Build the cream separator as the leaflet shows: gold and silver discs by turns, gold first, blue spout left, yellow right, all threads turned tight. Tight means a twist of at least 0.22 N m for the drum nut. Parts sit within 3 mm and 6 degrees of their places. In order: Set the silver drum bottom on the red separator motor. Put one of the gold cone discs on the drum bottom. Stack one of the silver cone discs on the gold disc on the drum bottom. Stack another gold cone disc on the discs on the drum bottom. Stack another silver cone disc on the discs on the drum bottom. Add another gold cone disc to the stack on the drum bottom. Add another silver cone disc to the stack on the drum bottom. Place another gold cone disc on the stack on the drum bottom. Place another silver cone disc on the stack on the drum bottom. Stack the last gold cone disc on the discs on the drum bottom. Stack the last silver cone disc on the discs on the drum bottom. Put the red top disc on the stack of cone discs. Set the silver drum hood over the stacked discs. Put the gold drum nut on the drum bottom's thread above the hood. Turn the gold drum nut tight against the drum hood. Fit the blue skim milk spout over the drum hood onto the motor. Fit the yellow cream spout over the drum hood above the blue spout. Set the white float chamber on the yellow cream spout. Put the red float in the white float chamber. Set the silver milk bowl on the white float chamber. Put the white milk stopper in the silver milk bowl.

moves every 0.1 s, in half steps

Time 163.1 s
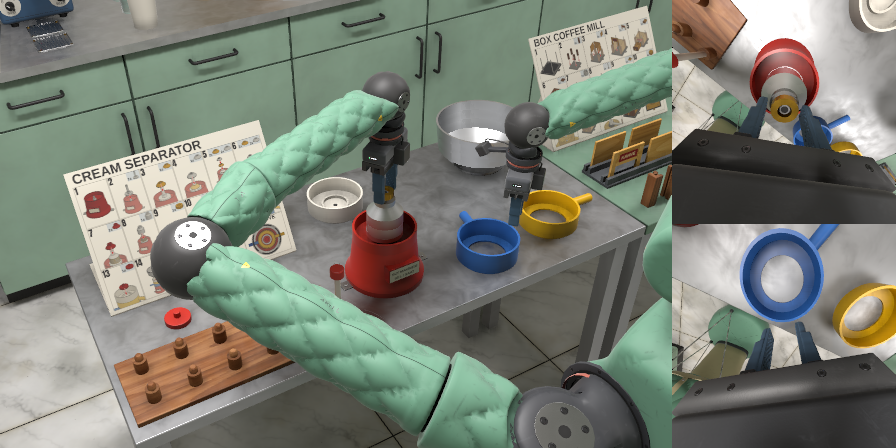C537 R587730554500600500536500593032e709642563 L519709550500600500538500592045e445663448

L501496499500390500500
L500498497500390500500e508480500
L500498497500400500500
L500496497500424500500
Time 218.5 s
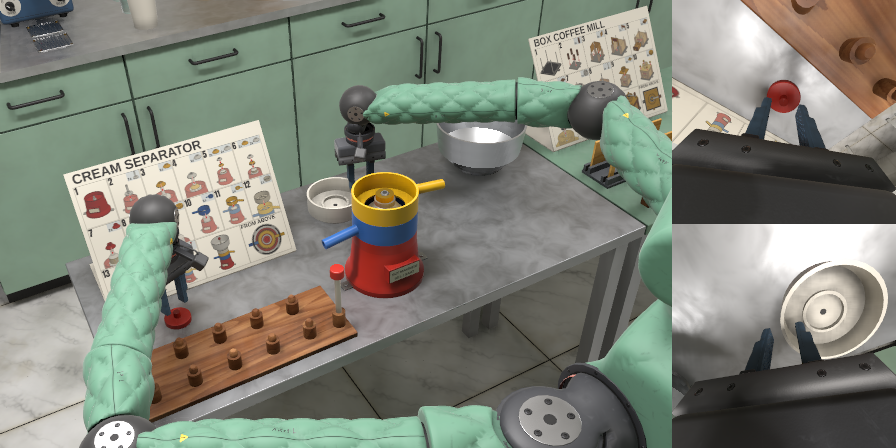C537 R509749614500600500402500479032e630680576 L412750518500600501438501421035e426699391

R503536500
R501522499
R503508497
hold
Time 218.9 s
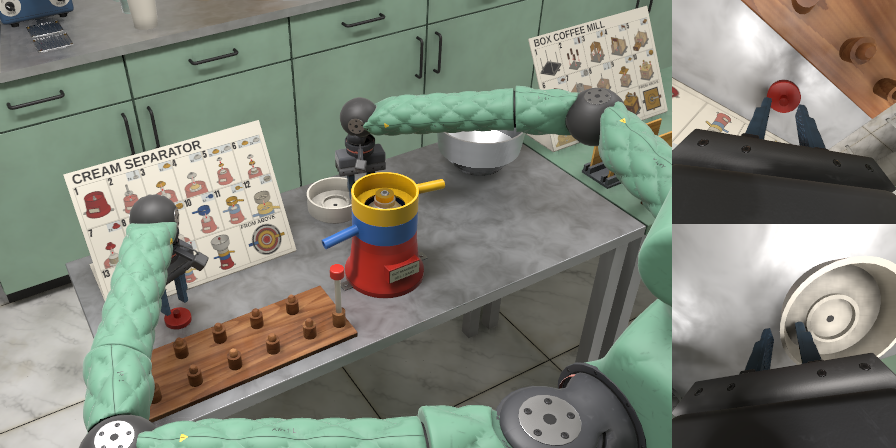C537 R509755614500600500402500479032e630684577 L412750518500600500438500421035e426699391

hold
R503496500501500501468
hold
hold
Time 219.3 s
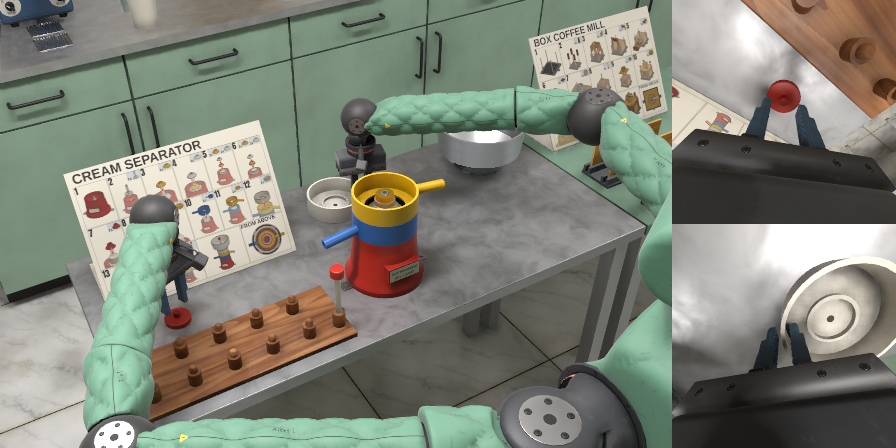C537 R509755614500600500402500479007e631684577 L412750518500600500438501421035e426699391

hold
hold
hold
R501486499
R501474499
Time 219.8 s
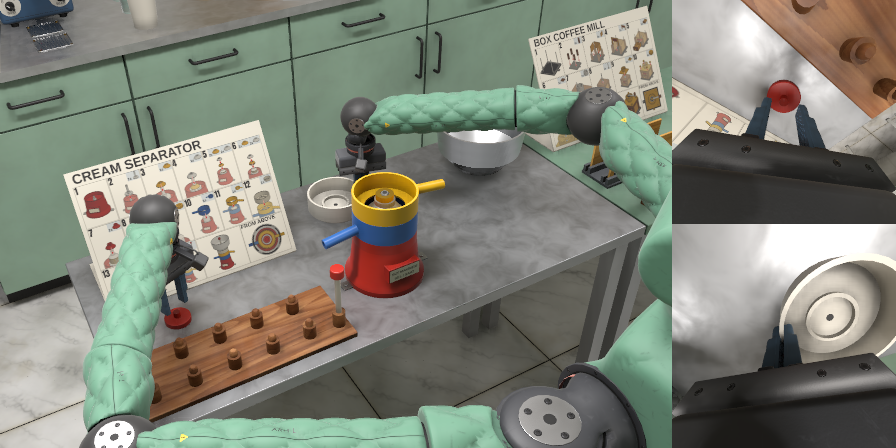C537 R509754614500600501402500479003e630683577 L412750518500600500438500421035e426699391

R503450497
R503428497
R503406500
R504398499
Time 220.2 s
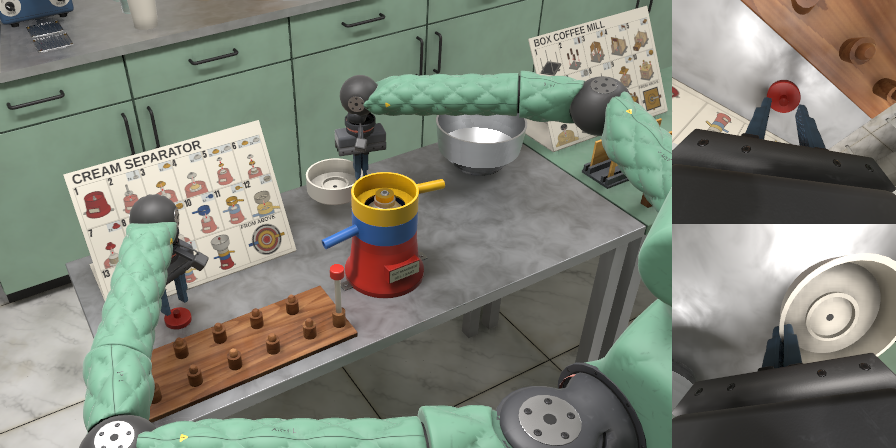C537 R509738614500600501402500479003e631677576 L412750518500600500438501421035e426699391

R503390497
R505388493e477456483
R509390484e483456483
R514392471e491458487
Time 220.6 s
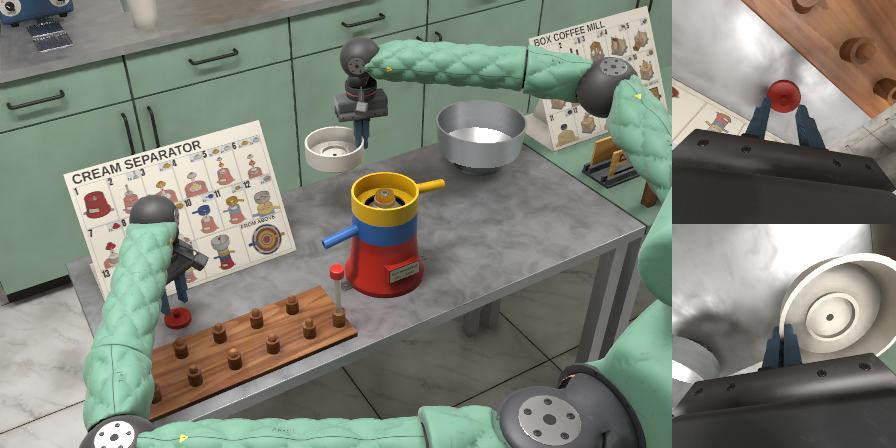C537 R510716611500600501402500479003e632666573 L412750518500600500438501421035e426699391

R521404454e505462490
R527412441e515462492
R535432426e526470496
R539446414e530474497
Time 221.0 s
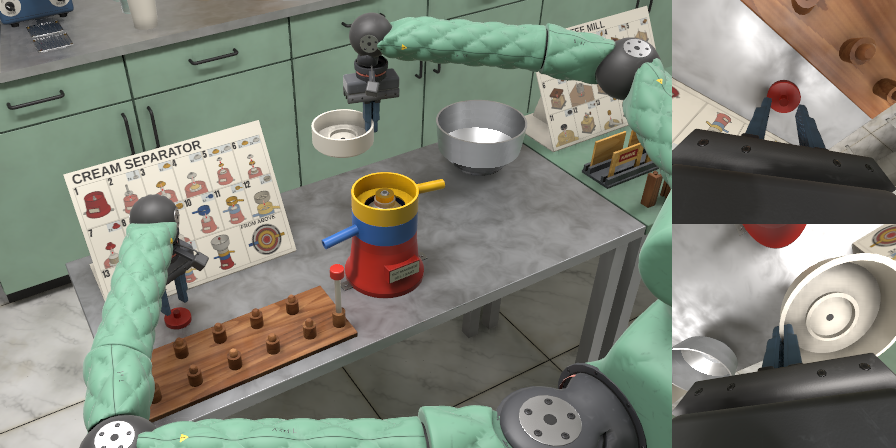C537 R516700598500600501402500479003e639656572 L412750518500600500438501421035e426699391

R544460408e533480500
R542474403497500500500e533486500
R545484401e534490502
R545490401e531492502
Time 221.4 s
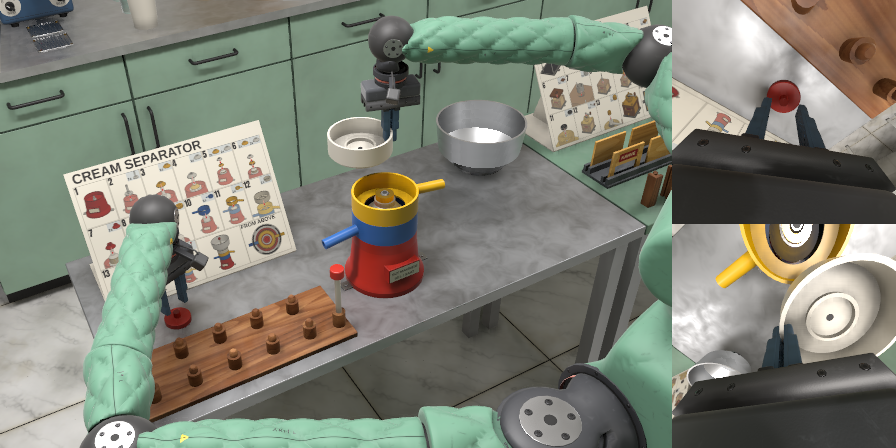C537 R524695578500600501402500479003e650650572 L412750518500600501438501421035e426699391

R545494401e528494502
R545500401e525496501
R538508413e517498501
R531514430
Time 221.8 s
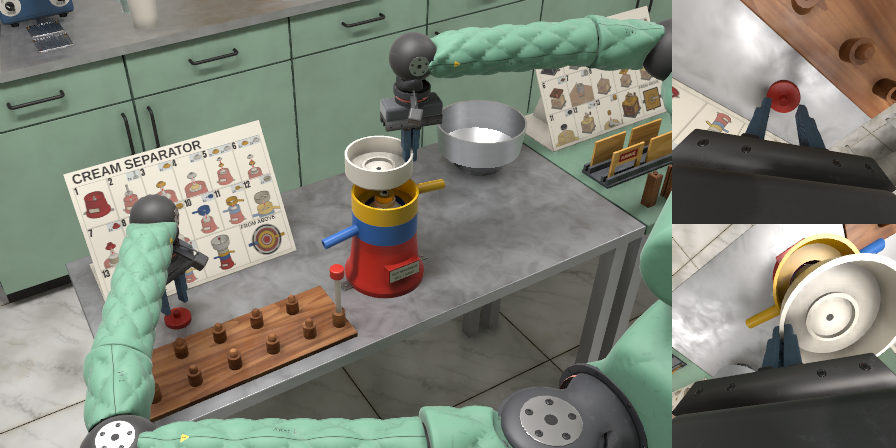C537 R532696559500600501402500479003e658646571 L412750518500600501438501421035e426699391

R521518454
R513516478
R506510492
hold
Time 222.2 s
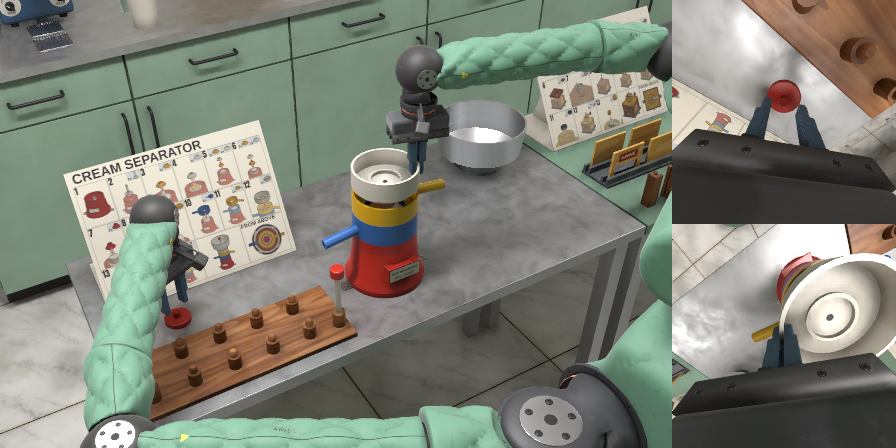C537 R534699555500600500402500479003e660647572 L412750518500600500438500421035e426699391

hold
hold
R501504499
R503510500501500501500
R503512500
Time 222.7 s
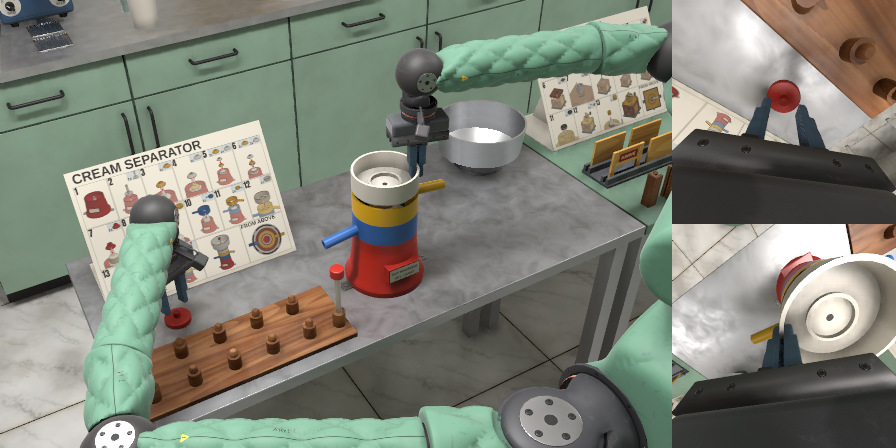C537 R534701555500600501402500479003e660648572 L412750518500600500438501421035e426699391

R504508499
R503504497
hold
hold
hold
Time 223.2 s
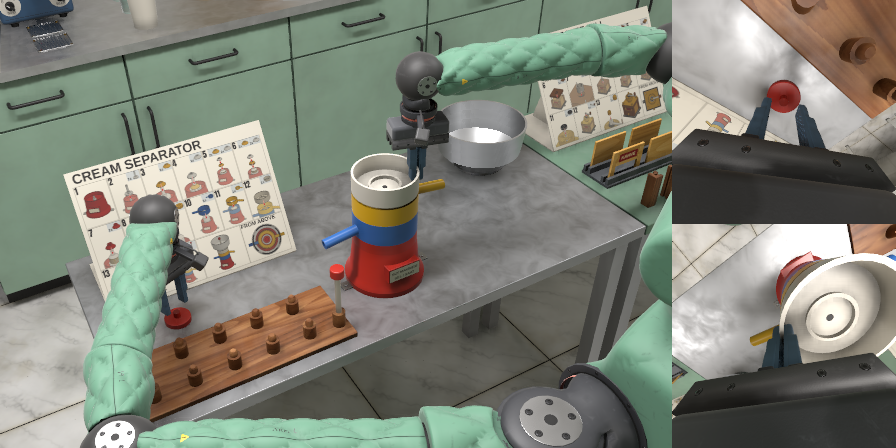C537 R534702554500600501402500479003e660649573 L412750518500600500438501421035e426699391

R503502500
R504506502
hold
R503498500500500500517
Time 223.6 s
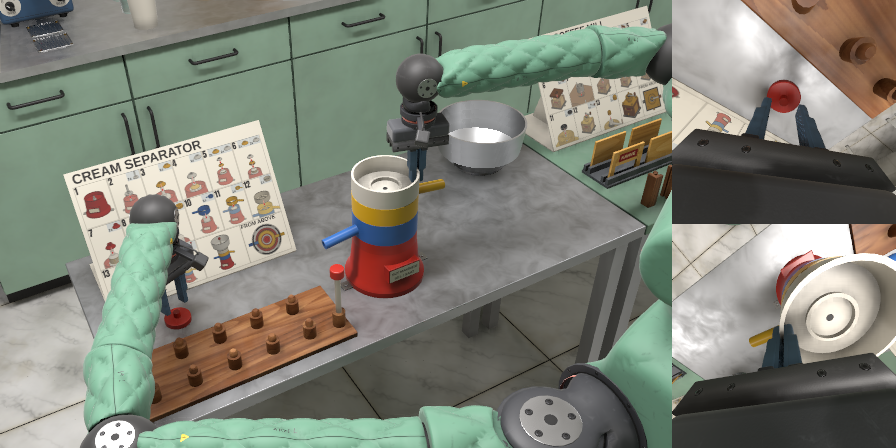C537 R534703555500600501402500479003e660649573 L412750518500600500438500421035e426699391

hold
hold
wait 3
R503486497 L503502500
R503472500 L503510500
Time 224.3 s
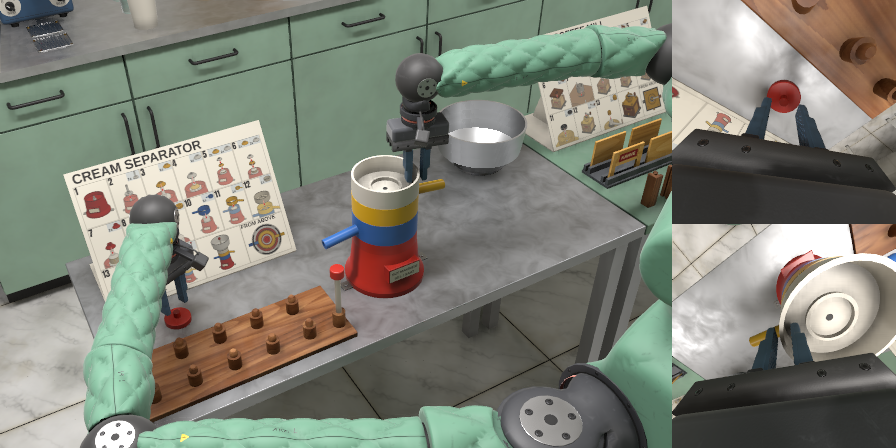C537 R534702555500600501402500479020e660649573 L412750518500600500438501421035e426700391

R504450507 L503520500
R507434520500500500518e495482491 L501524499
R516436545e502484493 L501518499
R522450569501500499500 L504512499
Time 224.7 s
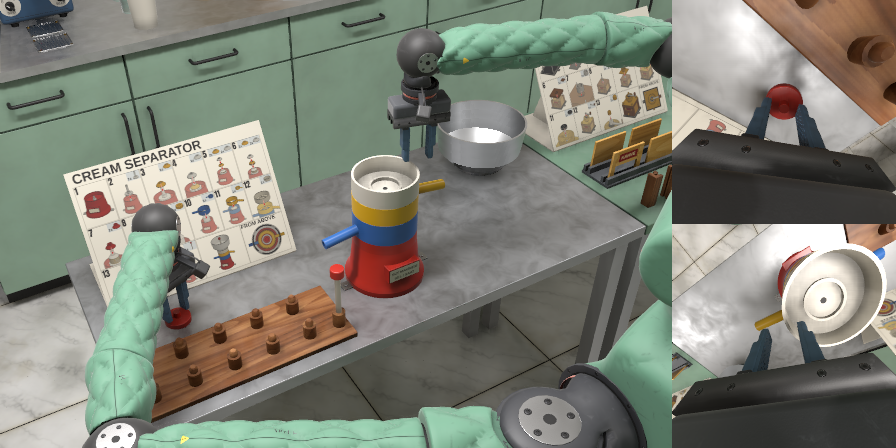C537 R535691559500600501402500479038e662645571 L412755518500600500438500421035e426701391

R527476594500500497500
R530498602500500497500 L503498500499500501465
R529516608502500496500 L500496500
R529524605502500496500e499526511 L501496499500500500500
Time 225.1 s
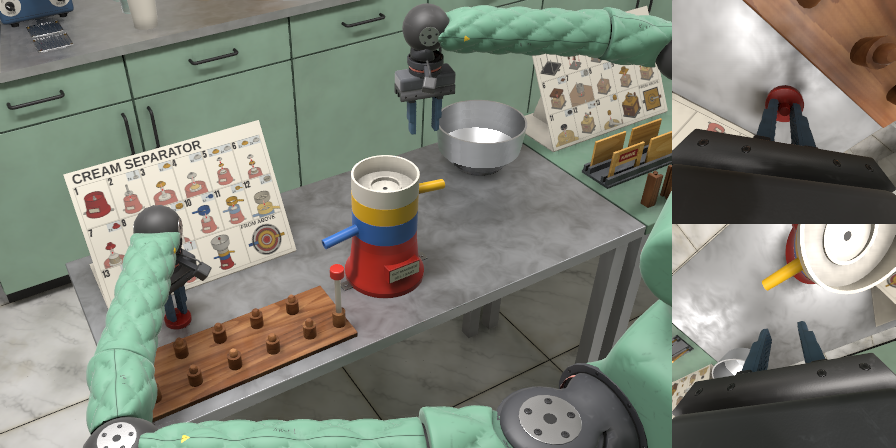C537 R541690581502600501402502479038e666648573 L412756518500600500438500421013e426701392

R530530602502500496500
R530536602502500496500
R528544601502500496500
R530544602502500496500
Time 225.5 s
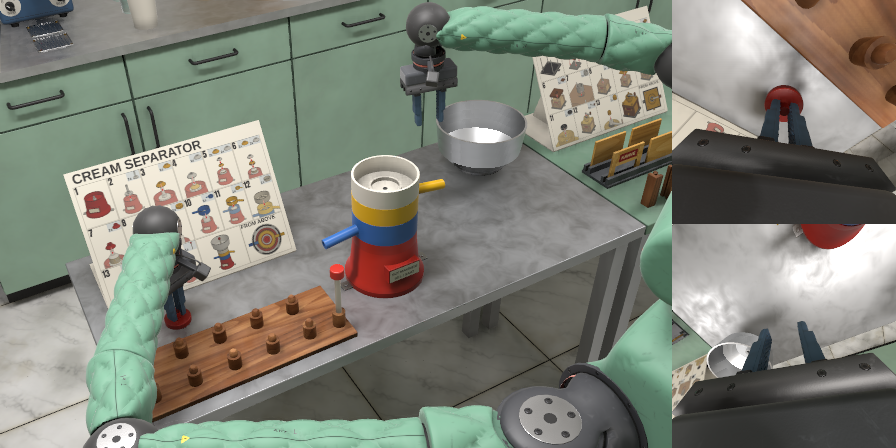C537 R546698602505600501402506479038e667654575 L412756518500600500438500421012e426701391

R530544602503500497500e482532510
R530544599503500497500
R527542596503500497500
R528548598502500496500
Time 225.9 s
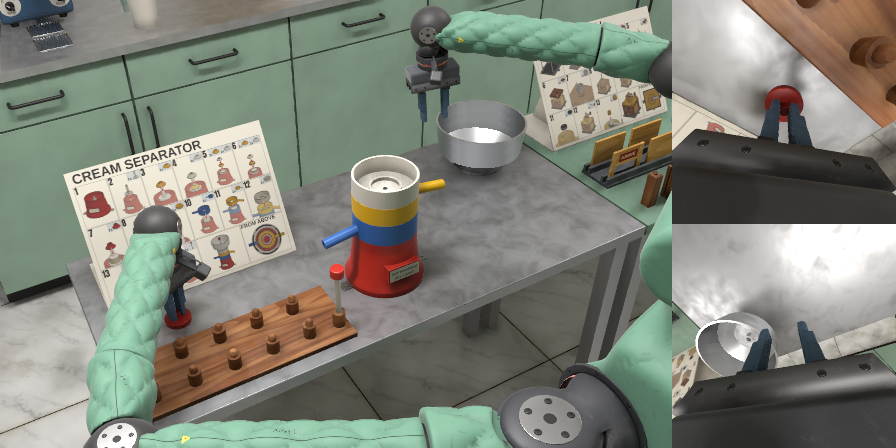C537 R552707624508600501403508479038e667660577 L412756518500600500438500421012e426702391

R528550598502500496500
R526550592503500497500
R524550584503500497500
R519546566
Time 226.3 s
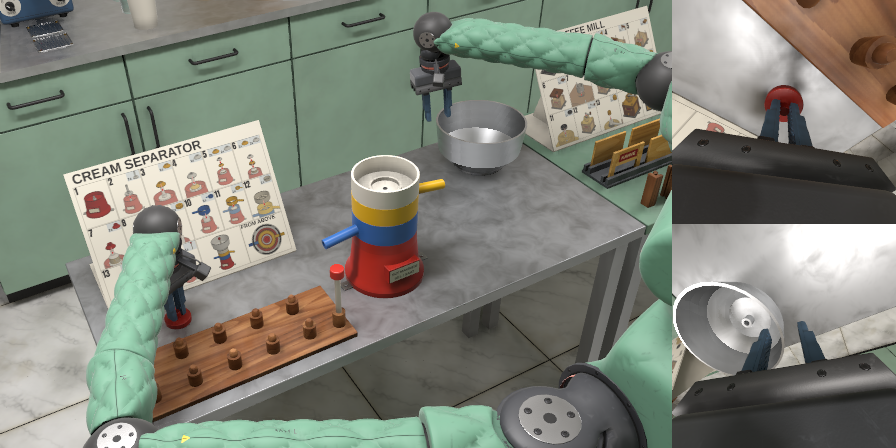C537 R557719644511599502403511479038e662667579 L412756518500600500438500421012e426701391

R513536542501500499500
R507524520
hold
R501500499
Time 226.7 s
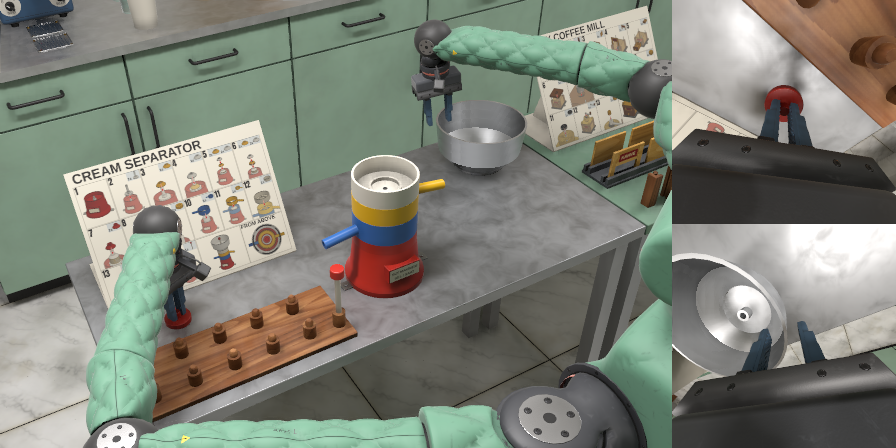C537 R559725650512599502403512479038e660671580 L412756518500600500438500421012e426701391

hold
hold
L503484500
L507470502
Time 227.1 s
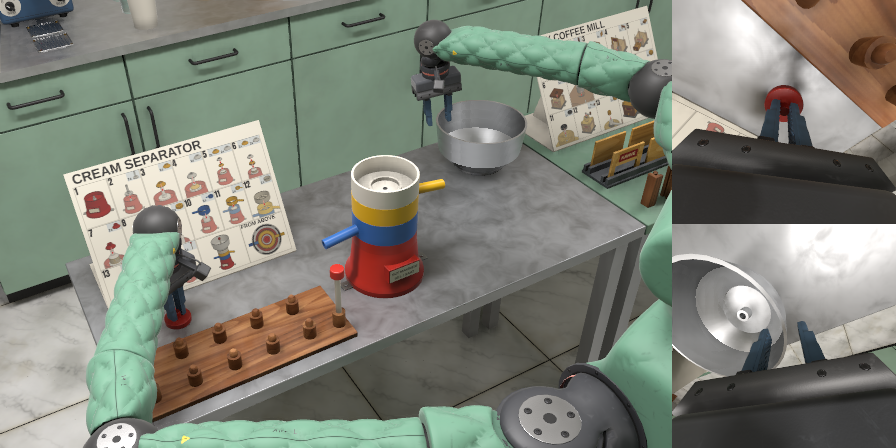C537 R559725650511599502403512479038e660671580 L412755518500600500438500421012e426701391

L525452507
L546438513
L567424518
L581420522
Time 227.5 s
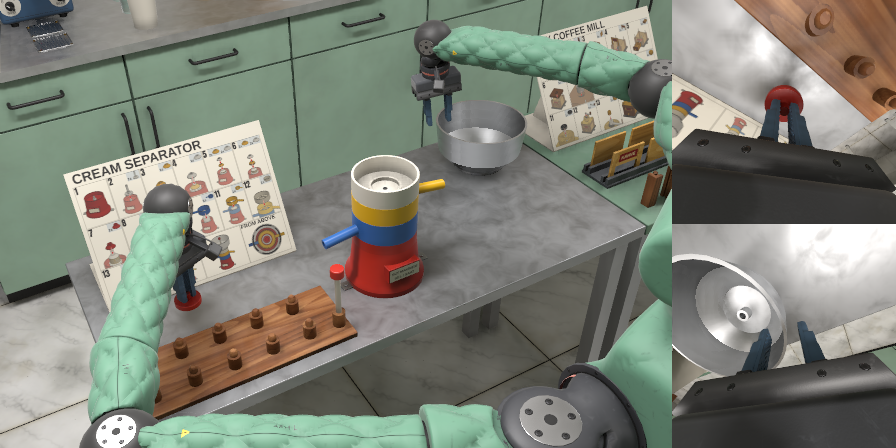C537 R559725650511599502403512479038e661671580 L421744520500600500438500421012e426698394

L586424525e503474551
L592422528e504472555
L592424528e505472557
L592428528
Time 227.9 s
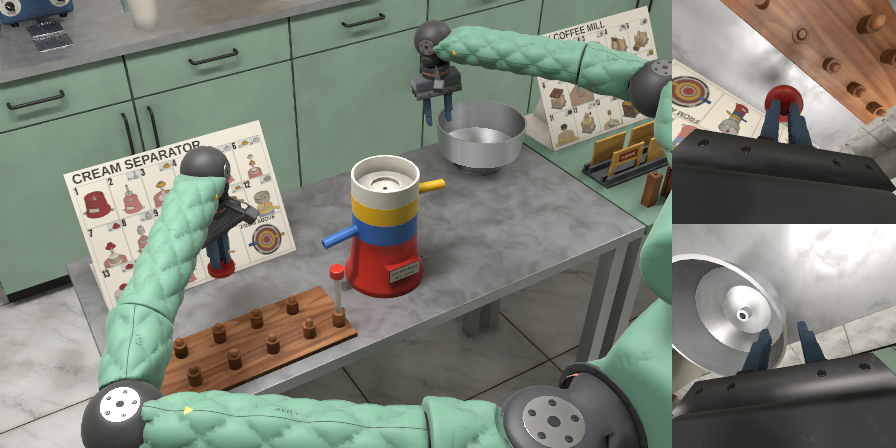C537 R559725650511599502403512479038e660671580 L439728526500600500438500421012e427692401

L591428526
L593428527
L596426527
L593428527
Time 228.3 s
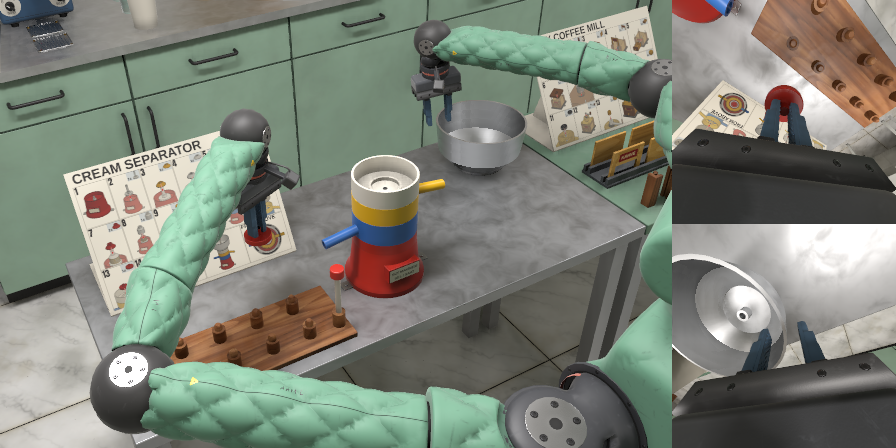C537 R559725650511599502403512479038e660671580 L458714532500600500439500421012e429686412

L595428528e517468570
L595430528e521460572
L595428528e526444568
L596430527e530434564
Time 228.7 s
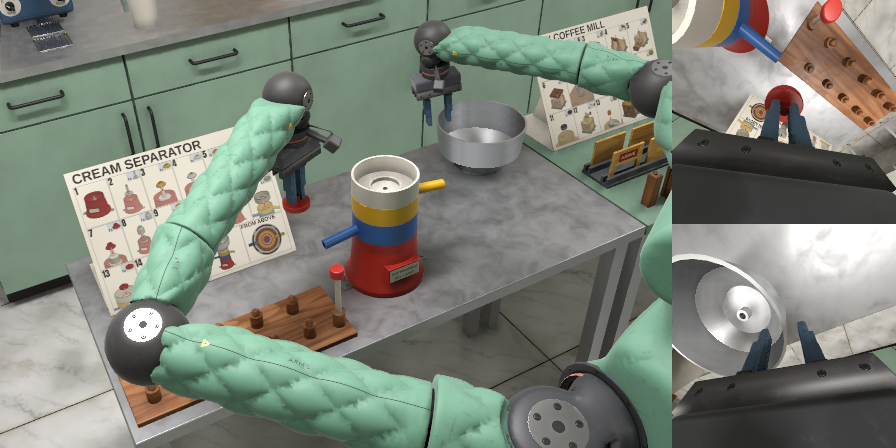C537 R559725650511599502403512479038e660671580 L478699538500600500438500421012e433677425

L596432527e533442567
L598436528e536452573
L602442530e543436569
L602452530e544438565
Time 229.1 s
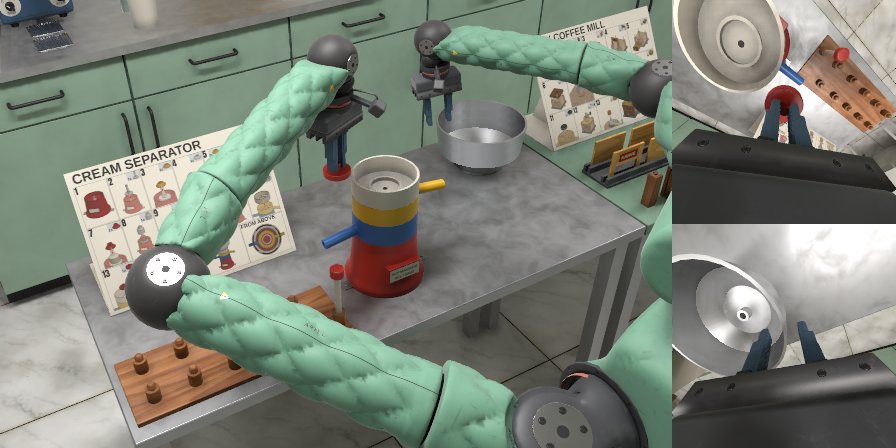C537 R559725650511599502403512479038e660671580 L498687544500600500438500421012e440662436

L600470528e541460568
L589496525e534486566
R501498499 L565528519
L542548511
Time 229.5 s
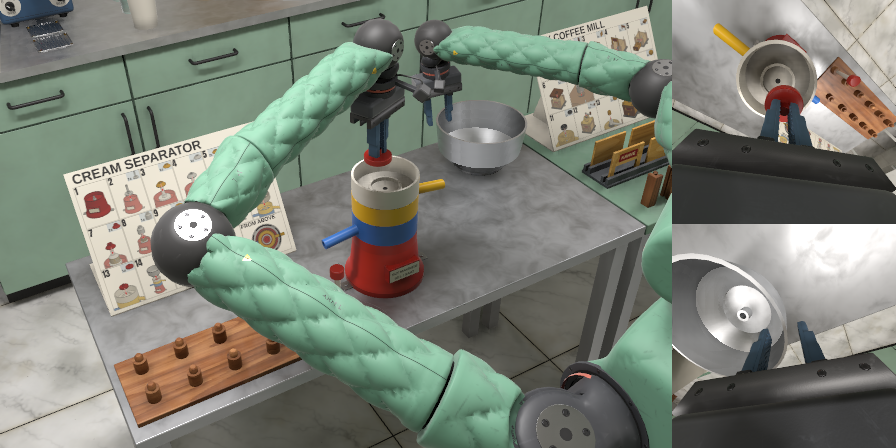C537 R559725650511599502403512479038e660671580 L516685550499600500438499421012e447656447

L520548504
L507532499
L503514497
hold
